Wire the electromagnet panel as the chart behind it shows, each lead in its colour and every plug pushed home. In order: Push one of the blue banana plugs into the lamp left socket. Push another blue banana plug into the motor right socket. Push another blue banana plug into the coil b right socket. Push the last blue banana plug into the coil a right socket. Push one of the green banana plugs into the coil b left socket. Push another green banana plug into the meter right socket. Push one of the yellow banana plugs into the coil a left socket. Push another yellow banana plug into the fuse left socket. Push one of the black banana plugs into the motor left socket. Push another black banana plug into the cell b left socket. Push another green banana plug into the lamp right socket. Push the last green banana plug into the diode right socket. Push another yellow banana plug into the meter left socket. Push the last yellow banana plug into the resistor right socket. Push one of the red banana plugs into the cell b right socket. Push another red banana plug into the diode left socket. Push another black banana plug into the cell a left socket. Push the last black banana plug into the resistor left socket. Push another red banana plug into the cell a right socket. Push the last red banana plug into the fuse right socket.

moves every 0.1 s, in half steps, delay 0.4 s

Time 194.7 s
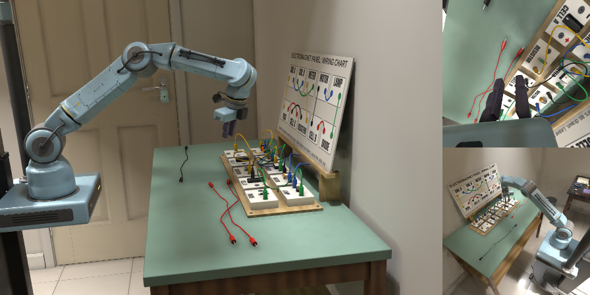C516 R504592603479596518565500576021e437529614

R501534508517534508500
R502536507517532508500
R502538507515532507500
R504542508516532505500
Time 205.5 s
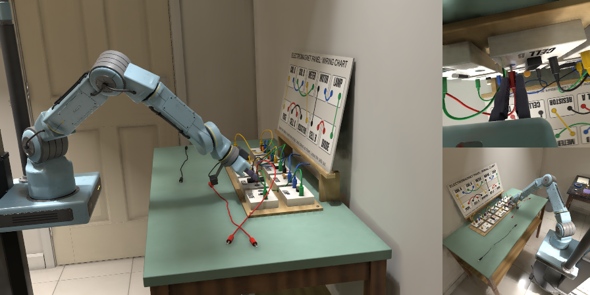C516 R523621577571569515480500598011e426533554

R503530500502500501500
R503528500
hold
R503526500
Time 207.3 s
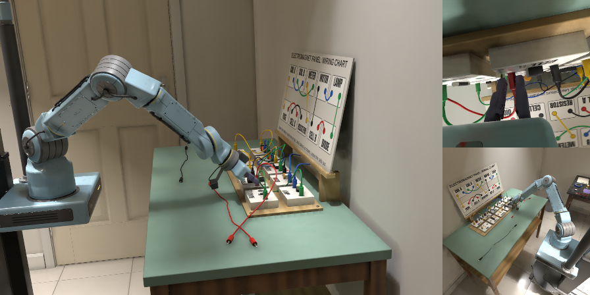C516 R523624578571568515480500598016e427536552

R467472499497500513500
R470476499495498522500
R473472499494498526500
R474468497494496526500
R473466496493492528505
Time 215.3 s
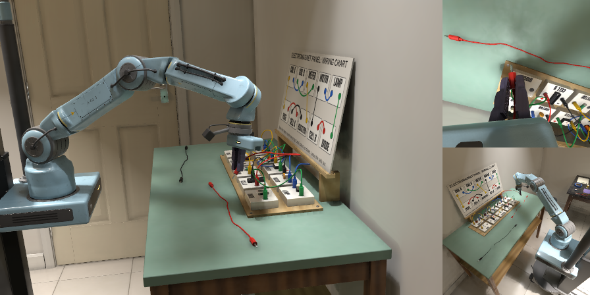C516 R506601543489599491440501580011e439536578

R518502538513524472500
R518510535511524470500
R519514531510524472500
R518518525508524471500
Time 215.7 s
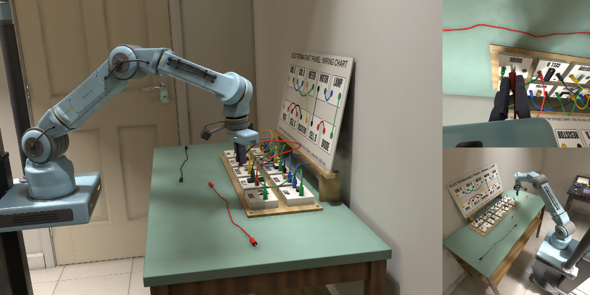C516 R510599553507600504456500590011e434528580

R518522522507524469500
R517526517505524471500
R517530514505522471500
R518538509504518473500
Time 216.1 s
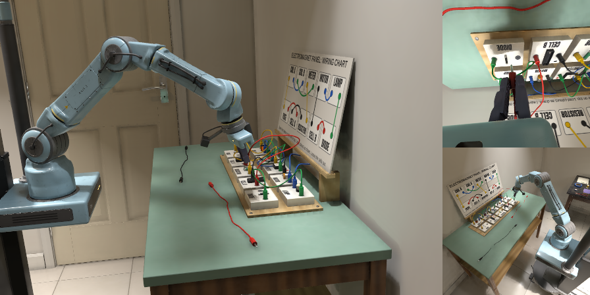C516 R514602560529595508472500596011e429522581

R516540505502512478500
R515542504500506487500
R513538503
R509524502
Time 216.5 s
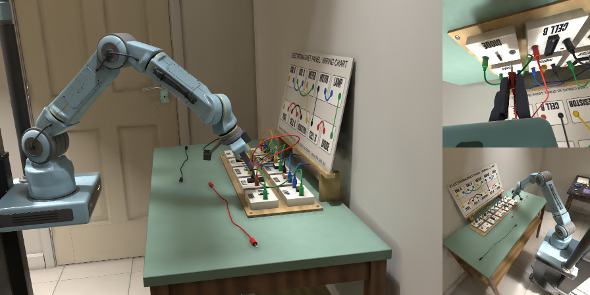C516 R518608564550586506489500599011e427520580

R506516502
hold
hold
hold
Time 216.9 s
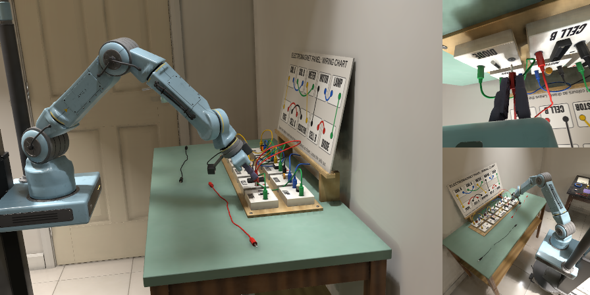C516 R521616564557582504493500600011e429524576

hold
hold
R506502499
R511502499
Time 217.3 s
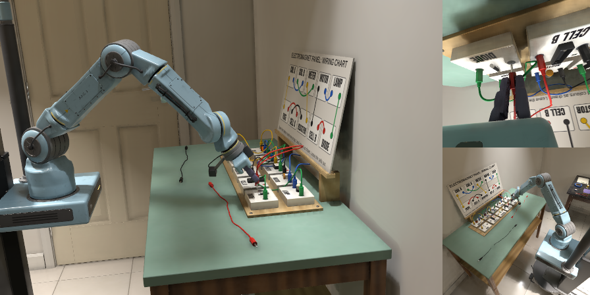C516 R522617565557582504493500600011e430525575

R513504500
R508506499
R504508498
R501508498
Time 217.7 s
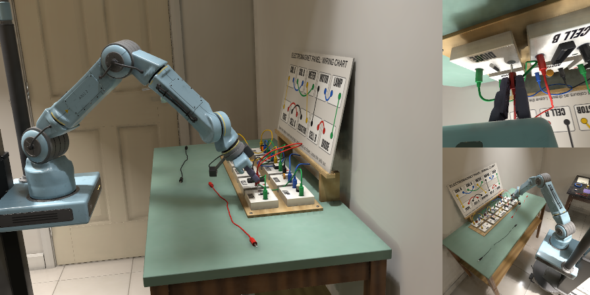C516 R522618564557582504493500600011e430525575

R500508500
R500510500
R500510500
R500510500
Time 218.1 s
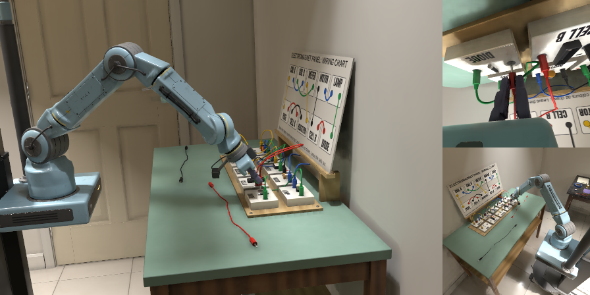C516 R524619564557582504493500600011e432527575

R500508500
hold
hold
R500516500
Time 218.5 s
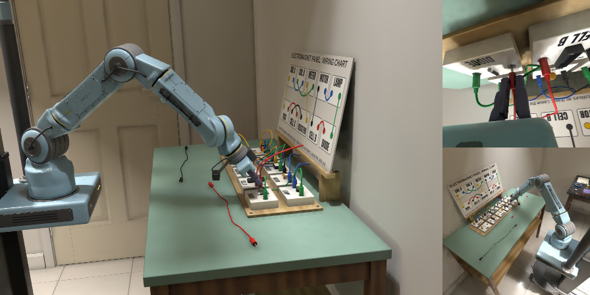C516 R524621564558582504493500600011e432528575

R500526500
R500532500
R500534500
R500532500
R500528500
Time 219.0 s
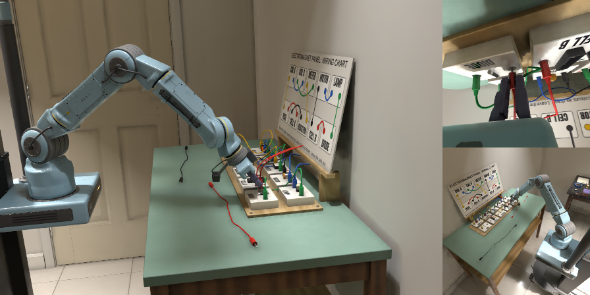C516 R524622564558582504493500600011e432529574

hold
R500526500
R500516500
R500506500
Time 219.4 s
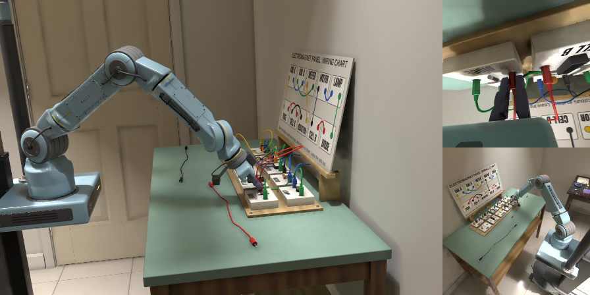C516 R524624564559581504493501600011e433530572

R500504500
R500502500
hold
hold
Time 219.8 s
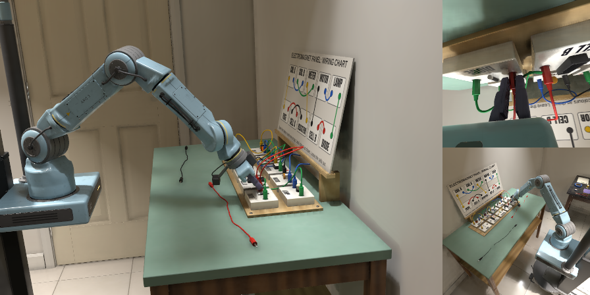C516 R524624564559581504493501600011e433530573

R500502500502500501510
R500502500502500501505
hold
R500502500
hold
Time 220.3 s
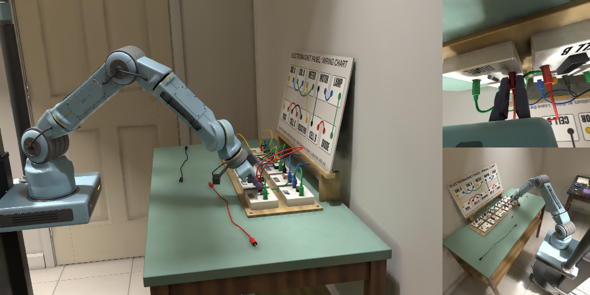C516 R524624564558582504493500600011e433530573

hold
R490486500
R477466502
R465444505498502499500
R458434510499506502500
R460438514501518506500
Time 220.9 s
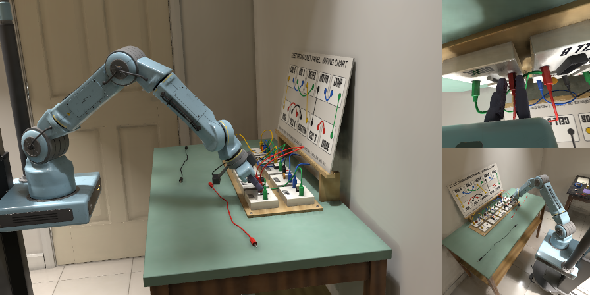C516 R524624565557582505493500600016e433530573

R469448516500530510505
R476460520501532518500
R480464522504530524500
R480466528504528527500
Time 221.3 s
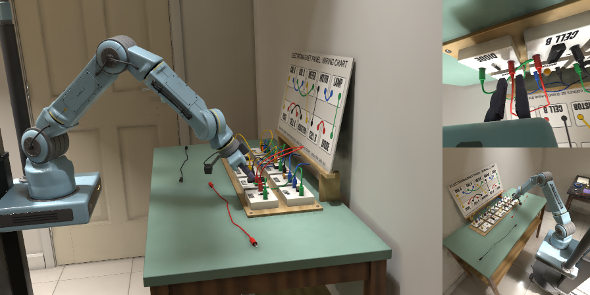C516 R517614565557582503495500600016e426520576

R479468532505528529500
R479472539507528529500
R478474546509528528500
R477476554509528528500
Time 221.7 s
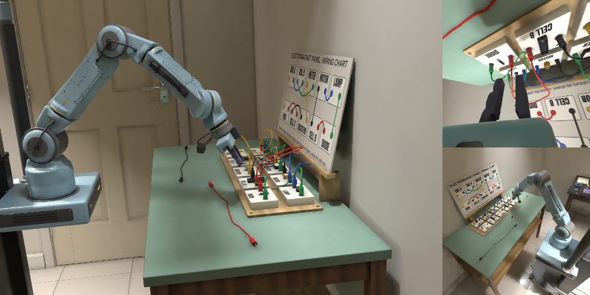C516 R511604569547588493517499599021e424514597

R475478562511528527500
R475482572513526526500
R472486580514526524500
R470492591515528525500
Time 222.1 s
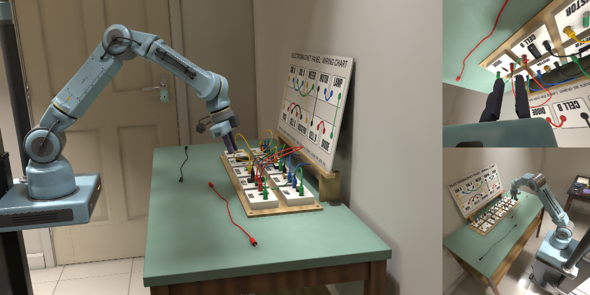C516 R506597578527596490537499593021e424514611

R469494599517528524500
R470498607518526522500
R469502611519526521500
R467508614518524519500
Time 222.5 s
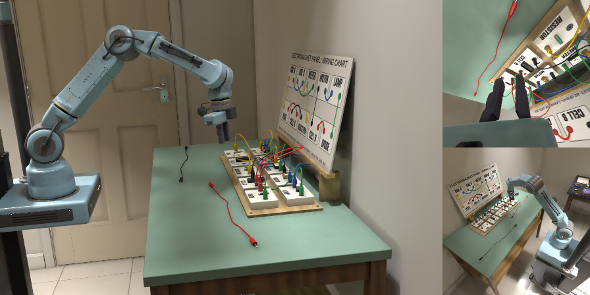C516 R500593593508600496555499583021e423515619

R467512614517522517500
R468516616519522515500
R471518613519522515500
R471518613518522512500
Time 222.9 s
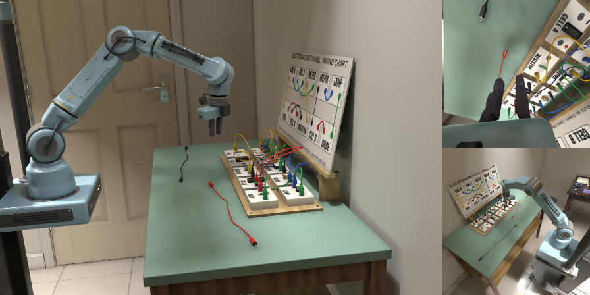C516 R494592615492599509571499570021e422516626

R469520611517520511500
R470522610518518509500
R473526607518518509500
R473528607517518508500e489514542
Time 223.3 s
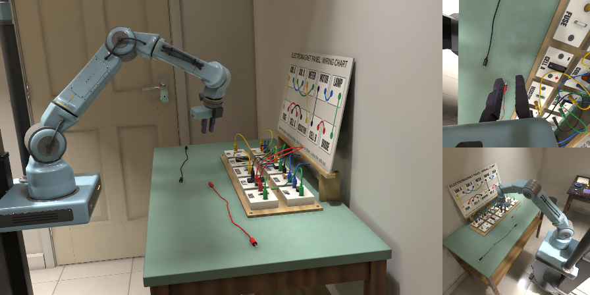C516 R487595639484596524582500557021e420516633

R472528608517518508500e486514546
R472530608518520507500e488514544
R473532604518520507500e489516540
R473534604519518505500e489520540
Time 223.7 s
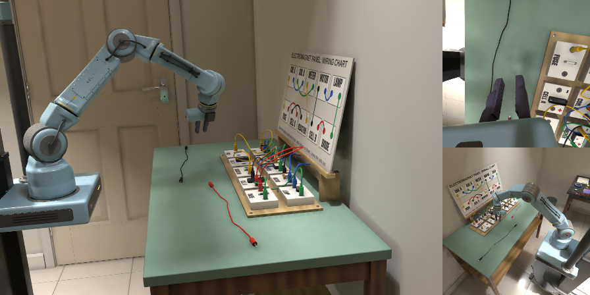C516 R480600663481590539590500544021e417518640

R473534607519518505500
R474536605520520504500
R474538602520522504500
R474542602522522502500
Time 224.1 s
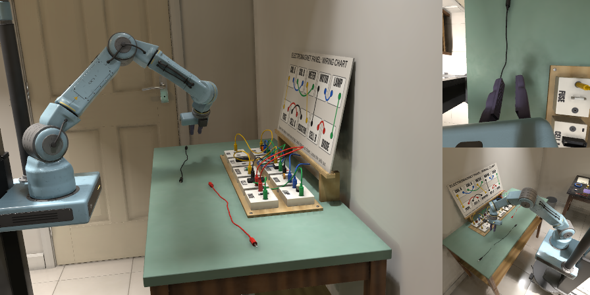C516 R474607686482583552595500531021e414521650

R476542599523522500500
R479542586523520500500e494536539
R482536570522516502500e498536534
R489530552517510501500
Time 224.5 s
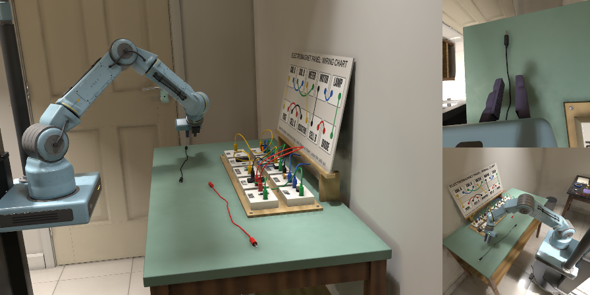C516 R468614709488574566599501517021e412526659

R492524535513504497500
R498518519507502498500
R498512509503500500500
hold
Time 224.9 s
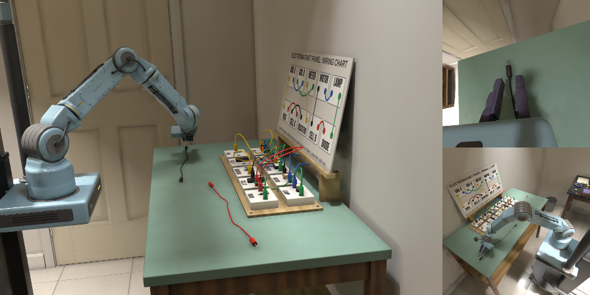C516 R463623728497562578600501503021e411534667

R500502500
hold
hold
hold
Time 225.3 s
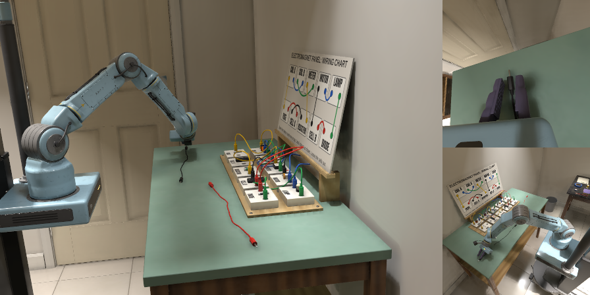C516 R462627733499558582600500501021e411538670

R496506499500498500496
R490514500500496500500
R491516498500496500500
R496516499
R497514500
R496514502
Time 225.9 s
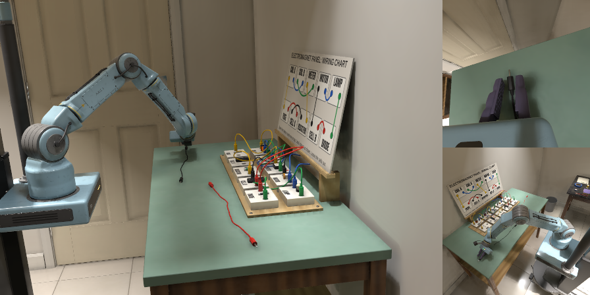C516 R462627734499557582600500501021e412538670

R497512500
R500510500
hold
R500502500500500500483
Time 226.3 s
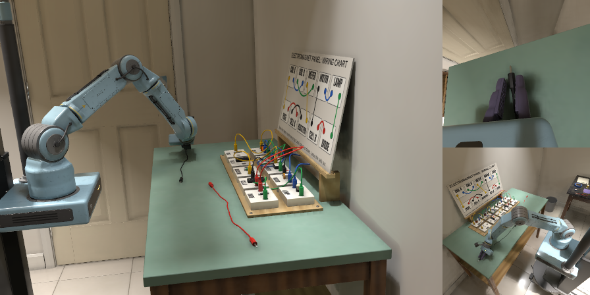C516 R460631733497558582600500503017e413540670

hold
hold
hold
hold
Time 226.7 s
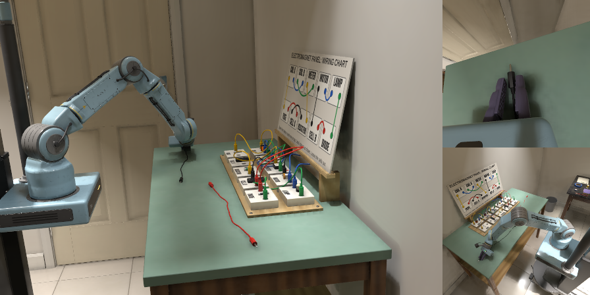C516 R460633733497557582600500503017e413541671

hold
hold
hold
R503490493497496500500
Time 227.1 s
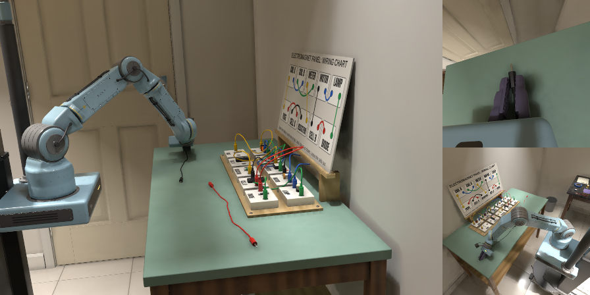C516 R460633733497557582600500503011e413541671

R507478488493492499500
R511470480488486498500
R513470474481480498500
R519468464477474497500
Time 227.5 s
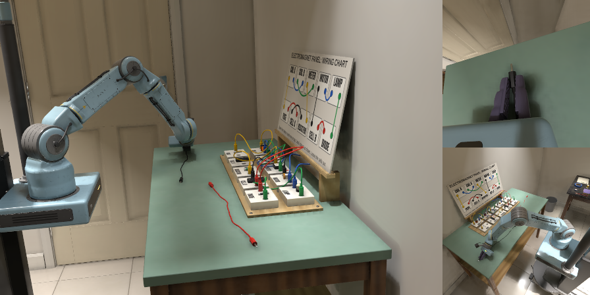C516 R460633733497558582600500504011e413541671

R521464458475472496500
R526460449474472494500
R528460443475472493500
R532460438475472490500
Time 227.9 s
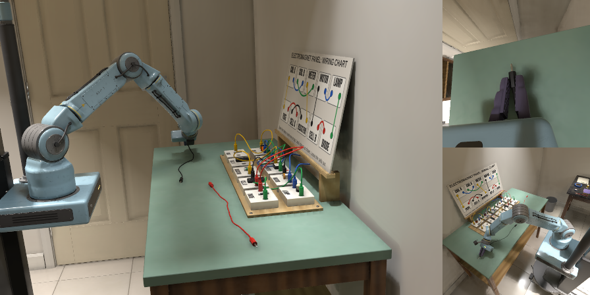C516 R462627728488566574599500516011e413538668

R534460435475470490500
R533460434476472488500
R535462431476472488500e507494488
R535462431477470487500
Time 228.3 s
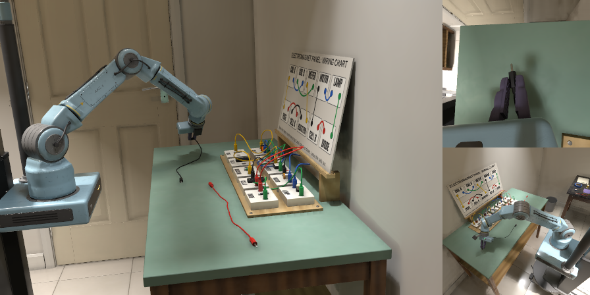C516 R468618717478580557593500536011e414534664

R537468432479470485500
R538470431480472484500
R537470432481472482500
R537474435481472482500
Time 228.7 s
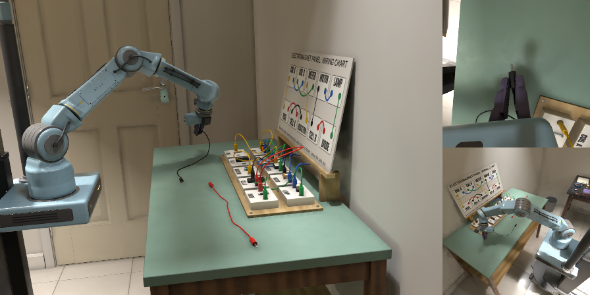C516 R475610702476590536583500555011e416532661

R537478435482470481500
R536482439484472479500
R534486442484472479500
R534488445485472477500
